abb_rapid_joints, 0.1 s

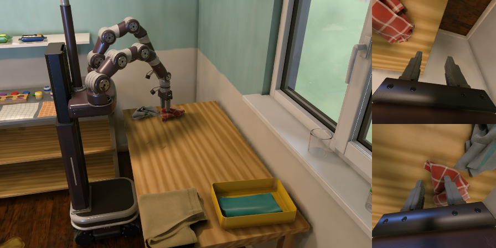R joints -34 54 21 68 1 37 7, 463 80 96, 0 1 -100, -43 90 1, 44. L joints 13 29 30 97 -2 2 -6, 503 292 161, 35 8 -93, -10 99 5, 50. Torso joints 743. Base. Camera 109 -1863 1074, 22 85 -49, 97 -24 1
T_ROB_R: MoveAbsJ [-33.6,54.0,21.4,67.5,0.6,36.9,7.4], vmax, fine, tool0;
T_ROB_R: g_MoveTo 43.7;
T_ROB_L: MoveAbsJ [13.0,29.4,30.1,97.1,-2.3,2.0,-5.7], vmax, fine, tool0;
T_ROB_L: g_MoveTo 50.1;
Set_torso [742.9];
Set_base [0.0,0.0,0.0];

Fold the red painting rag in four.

T_ROB_R: MoveAbsJ [-34.5,55.1,20.7,66.1,0.8,37.4,16.1], vmax, fine, tool0;
T_ROB_L: MoveAbsJ [13.3,28.0,32.6,97.4,2.7,-2.5,-11.6], vmax, fine, tool0;
T_ROB_L: g_MoveTo 45.0;
Set_base [0.0,0.1,0.0];
